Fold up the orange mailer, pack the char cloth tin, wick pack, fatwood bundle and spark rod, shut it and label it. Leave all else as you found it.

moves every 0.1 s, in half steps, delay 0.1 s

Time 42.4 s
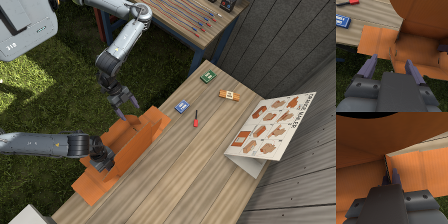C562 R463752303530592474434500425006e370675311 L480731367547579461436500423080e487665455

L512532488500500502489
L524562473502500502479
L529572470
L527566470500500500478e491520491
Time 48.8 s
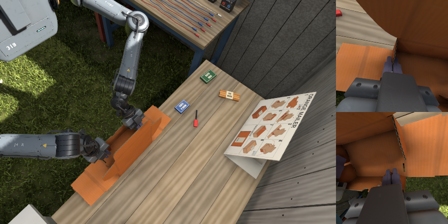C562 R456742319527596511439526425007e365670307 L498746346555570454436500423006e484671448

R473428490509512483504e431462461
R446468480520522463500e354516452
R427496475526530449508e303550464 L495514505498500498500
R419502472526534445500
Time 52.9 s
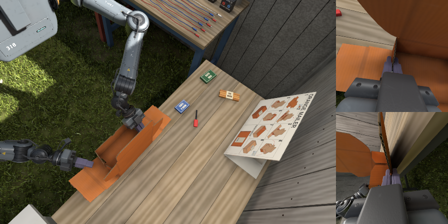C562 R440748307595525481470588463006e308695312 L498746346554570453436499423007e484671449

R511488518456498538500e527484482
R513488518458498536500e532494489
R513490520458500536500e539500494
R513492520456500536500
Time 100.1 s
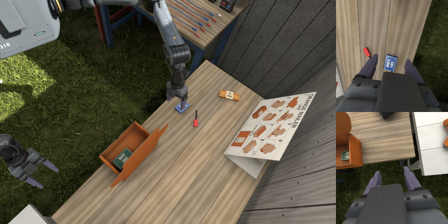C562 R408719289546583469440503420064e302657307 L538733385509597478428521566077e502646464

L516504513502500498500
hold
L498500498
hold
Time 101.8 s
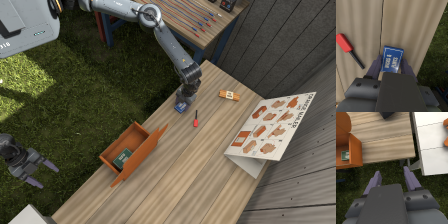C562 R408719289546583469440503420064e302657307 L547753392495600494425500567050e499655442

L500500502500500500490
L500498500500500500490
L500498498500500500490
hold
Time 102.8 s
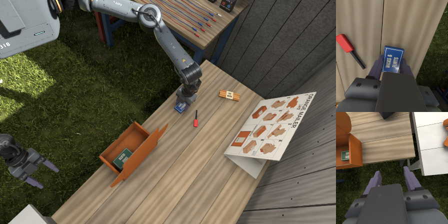C562 R408719289546583469440503420064e302657307 L547753392495600494425500567048e499655441

L478408487480498483500
L451428462482498487500
L420450438486498496500e500480528
L402466427491500503500e499484492
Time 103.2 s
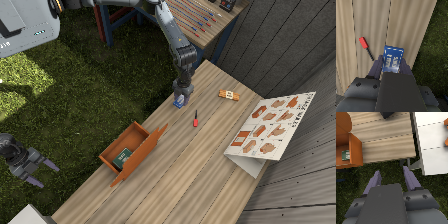C562 R409720289547583469440503420064e302657307 L541735388507598481425518564048e502647463

L398472424495500505500
L398472426495500505500
L403478421495500505500
L408484415499500508500
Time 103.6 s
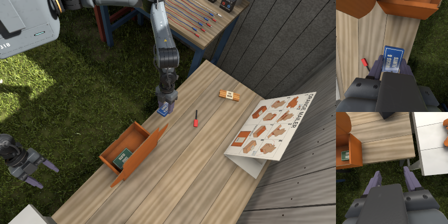C562 R408719289546583469440503420064e302657307 L519728371505597475425520562048e502645459

L413490406503500509500e486494405
L420496397505500507500e476490389
L425502396505500507500e467496386
L430510403507500505500e456502386
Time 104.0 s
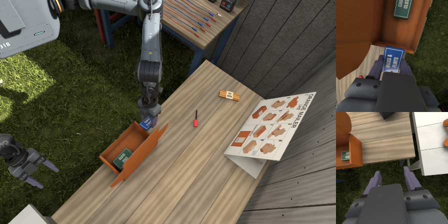C562 R408719289546583468440503420064e302657307 L500726350500597477423515562048e498643438

L452540432511500506500
L479574466516500504500
L495594491518502503500
L498596500516502502500
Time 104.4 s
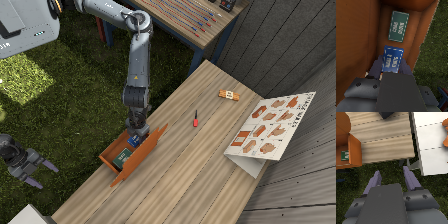C562 R408719288546583468440503420064e302657307 L489735335496599485423506563048e488647416

L500574500510500501500
L502550500504500499514
L502524500
hold
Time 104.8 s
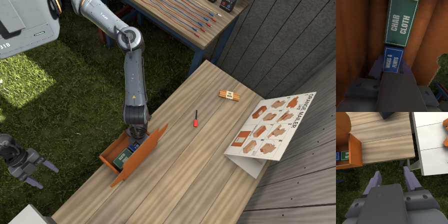C562 R408719289546583468440503420064e302657307 L489752335494600494423499564048e481656407

hold
hold
hold
hold
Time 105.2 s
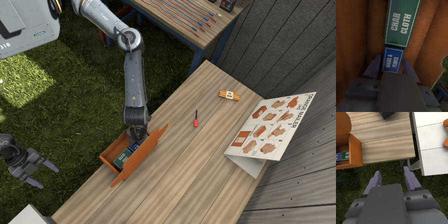C562 R408719289546583469440503420064e302657307 L489752335495600494423500564062e481657407

hold
L500450500494500499500
L500400500486498498500e545442549
L502382502480496499500
L491390507478490501500
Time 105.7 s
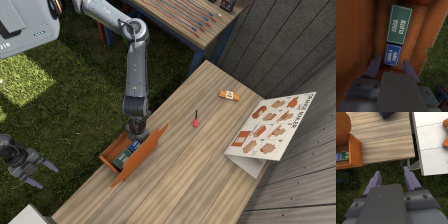C562 R408719289547583469440503420064e302657307 L489738335496599487423506563062e486650412

L461416518476470511500
L435444531472452522503
L425458539470442528500
L427462540472444528500e528520595
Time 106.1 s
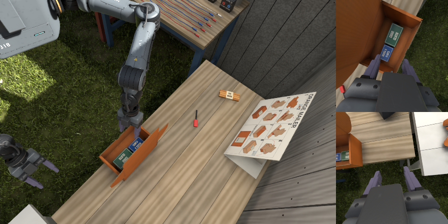C562 R408719289546583469440503420064e302657307 L479721339494594465408508538062e496646432

L454476523483466520500
L483492506495488509500
hold
hold
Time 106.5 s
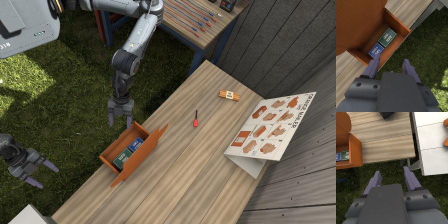C562 R408720289546583469440503420064e302657307 L471716344492588454401500517065e500649445

hold
hold
hold
B500501499
B497506493
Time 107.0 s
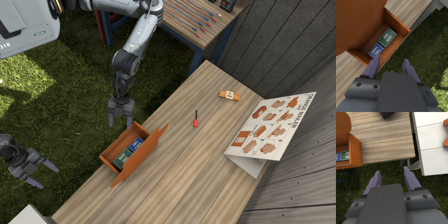C562 R408719289546583469440503420064e302657307 L471717344492588454401500517065e500649445

B492516483
B486528470
B481539459
B478547451
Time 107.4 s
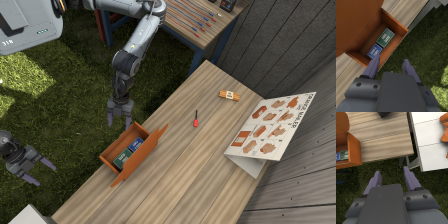C562 R404719292545583466436503423064e299657317 L469717344489588454402500522065e504649444

B476552445
B475555442
B475555441
B476552443
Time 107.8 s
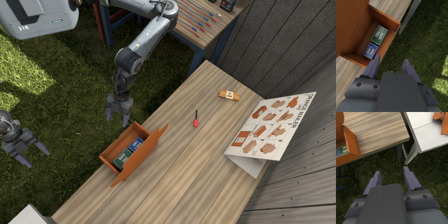C562 R393719309539583459424503435064e294657350 L466717349482588457408500538065e517649442

B478548449
B481540457
B485531467
B490520478
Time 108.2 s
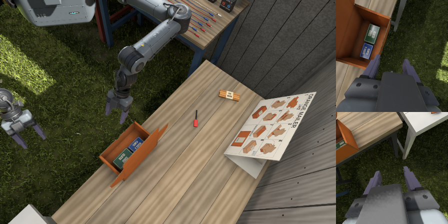C562 R386720326532583454415503448064e294657382 L464717354475588460415500552065e529649437

B496509490
hold
hold
hold
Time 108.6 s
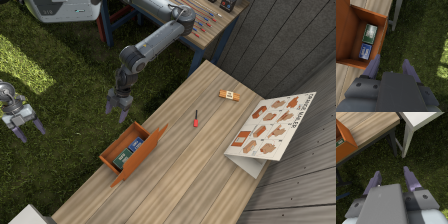C562 R384720330530583452413503451064e295657390 L464717355474588461417500556065e532649435

hold
hold
hold
L554506518502482500500
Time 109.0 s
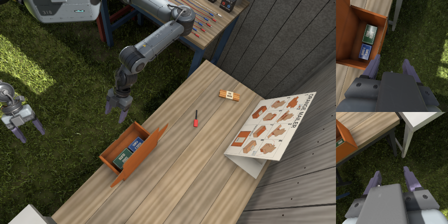C562 R384720330530583452413503451064e295657390 L463717355474588461417500556065e532649435

L611512539504462501500
L632516550504456501500
L628514548504456503503
L625514543504456503500e534494586
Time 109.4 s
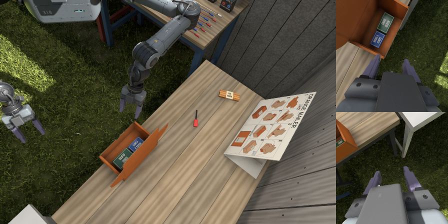C562 R384720330530583452413503451064e295657390 L483719362483589458406498535065e539650449

L625514545506456501505
L627514545506456501500
L627516545504456501505
L627516545504456501500
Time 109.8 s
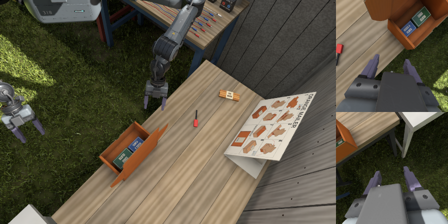C562 R384719330530583452413503451064e295657390 L507722371494590458400496506070e545650467

L627514545504456503500
L627514545506456501500
L627514545506456501503
L627512545504456501500
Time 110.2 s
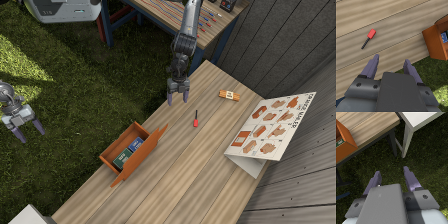C562 R384719330530583452413503451064e295657390 L539725382509592462405495468071e547650480

L629514546504456501500
L627514545504456501500
L627512545504456501500
L627512543504456501500
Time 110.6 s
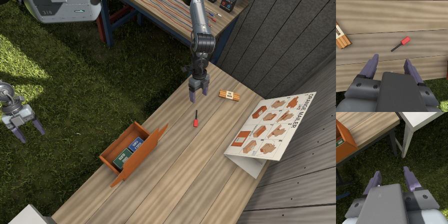C562 R384719330530583452413503451064e295657390 L568729393519593470422496438074e547650485

L627514545506456501504e502500476
L625514545506456501500e501498464
L623512543504458501505
L606510536504464499500
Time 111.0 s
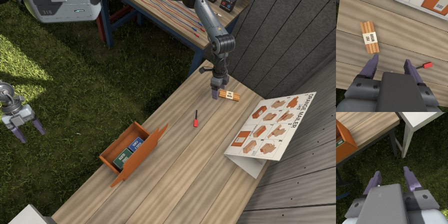C562 R384719330530583452413503451064e295657390 L597732403526595481448497415074e547650481

L588510531504468499500
L577508526504472501500
L548504515502484500500
L516502502
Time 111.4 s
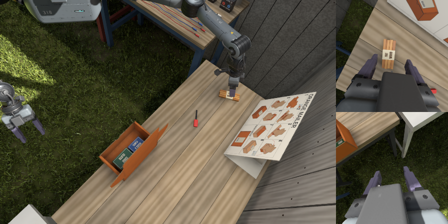C562 R384719330530583452413503451064e295657390 L618734411529595491471500404079e545653466

L502502498500500498500
hold
hold
hold
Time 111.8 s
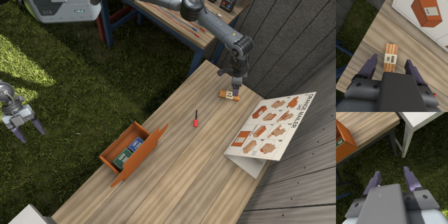C562 R384719330530583452413503451064e295657390 L620734412530595492473500404079e544653464

hold
L498500498
hold
hold
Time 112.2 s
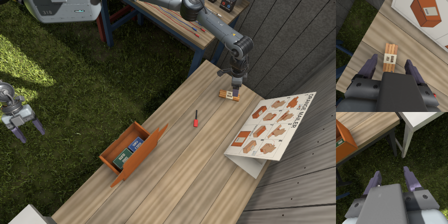C562 R384719330530583452413503451064e295657390 L620734411530595492473500404079e544653464

hold
L497544504500496500497
L495586505500494500500
L493590503500496500500
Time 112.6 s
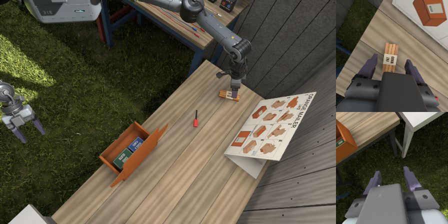C562 R384719330530583452413503451064e295657390 L620740411530595492475500403079e544655463

L496566501
L502534500
hold
L500500500
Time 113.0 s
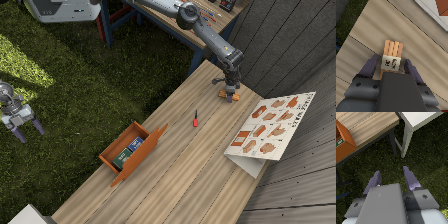C562 R384719330530583452413503451064e295657390 L619753412530595493476500403076e542662459

L500500500500498500460
L500500500500498500460
L498500500500500500460e502492502
L500500500e499492504
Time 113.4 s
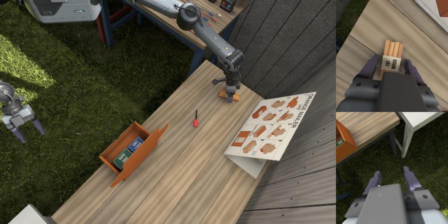C562 R384719330530583452413503451064e295657390 L619753412530595493477500403072e542662458

L502500500500500500460
L500500500500500500460
L498500500500500500490
L500500500500500500490
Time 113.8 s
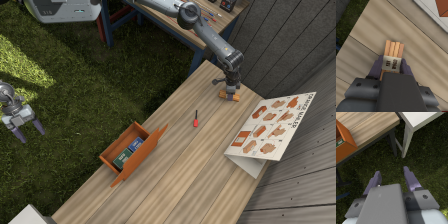C562 R384719330530583452413503451064e295657390 L619753412530595493477500403048e542661459

L500500500500500500490
L500500500
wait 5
L500500502
hold
L502500502
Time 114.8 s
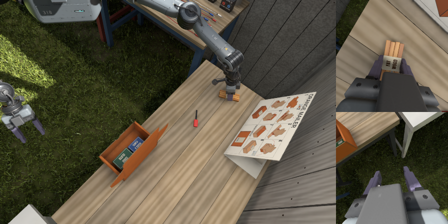C562 R384719330530583452413503451064e295657390 L619753412530595493477500403048e542661459

hold
hold
L498452500
L492408497500502500500
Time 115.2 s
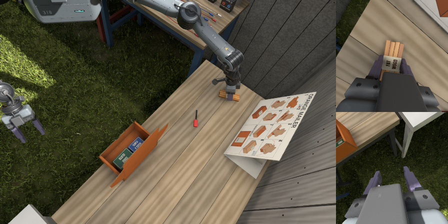C562 R384719330530583452413503451064e295657390 L619753412530595493477500403048e542661459

L468410487500514500500
L434438470500526500500
L399466457500536500500
L380484448500544502500
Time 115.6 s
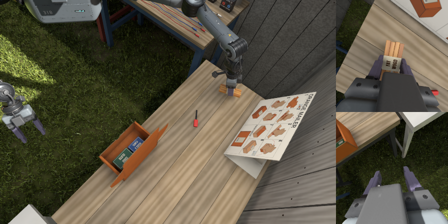C562 R384720330530583452413503451064e295657390 L611735409530595490467500406048e546652472

L375488445500546502500
L375488445500548500500
L376490447500548500500e502492500
L374490447502546502500e500494488
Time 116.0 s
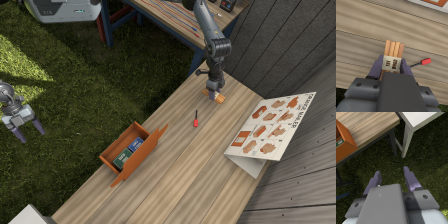C562 R384719330530583452413503451064e295657390 L584732397525595480437500423048e547651479

L375488443500546502500e499498480
L375490445500548502500e498498471
L375490445500548500500
L377488445500546500500
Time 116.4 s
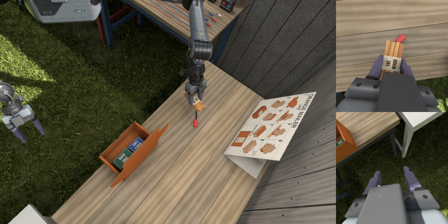C562 R384719330530583452413503451064e295657390 L557730385516595473413500450048e547650475

L376490447500546502500
L377490445500546502500
L377490445500546500500e482494429
L381488442500546500500
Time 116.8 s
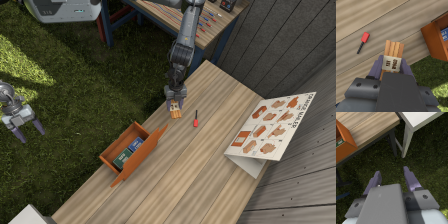C562 R384719330530583452413503451064e295657390 L529727373505595469401500484048e545650464

L391490429500546500500
L399496418500546500500
L409498403500546500500
L417498394500546500500e431490393
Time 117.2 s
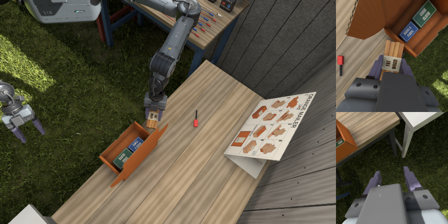C562 R384719330530583452413503451064e295658390 L504726357494595470402500520048e537650444

L421498391500546500500
L425500394498544500500
L436520414498538500500
L451542436498528500500
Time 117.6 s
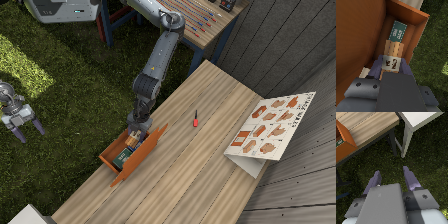C562 R384719329529583452413503451064e295658390 L486726333484595474415500553048e519648421

L475574466500514500500
L496592489
L506580503
L506552503498498500514
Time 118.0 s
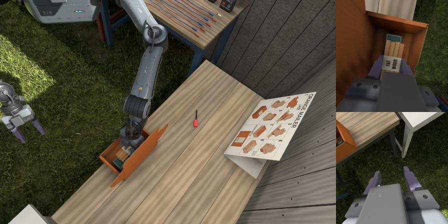C562 R384719329529583452413503451064e295658390 L479740324480595477424500565048e505655411

L504524501
L502506500
hold
hold
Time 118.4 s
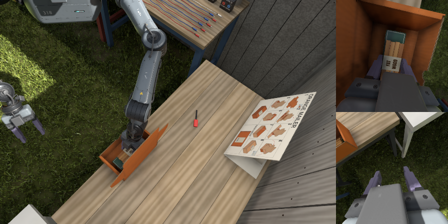C562 R384719330530583452413503451064e295658390 L479747324480595476423500564059e504659411

hold
hold
hold
L500450500
L502402502e521442505
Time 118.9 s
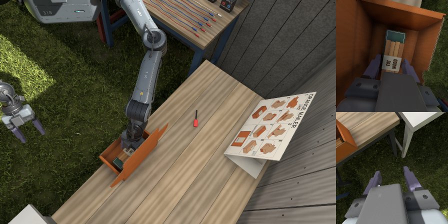C562 R384719330530583452413503451064e295658390 L479746325480595476423500564062e504659411

L514396514500498500500
L527422534502494500497
L548458568502486500500
L569486595500480500500
